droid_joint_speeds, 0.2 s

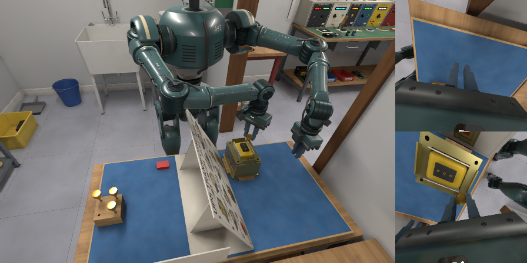R joints 78 -1 -90 83 -102 89 151, 406 90 133, 0 0 -100, -92 -38 0, 24. L joints 88 36 -106 77 -88 72 117, 541 226 104, 0 0 -100, 97 -23 0, 13. Torso joints 493. Base. Camera 869 -382 693, -67 34 -66, 42 91 4

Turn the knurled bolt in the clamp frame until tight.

[-0.05, 0.00, 0.06, 0.00, -0.06, 0.05, 1.14, 0.89, 0.00, 0.00, 0.00, 0.00, 0.00, 0.00, 0.00, 0.88, 0.000, 0.000, 0.000, 0.00]
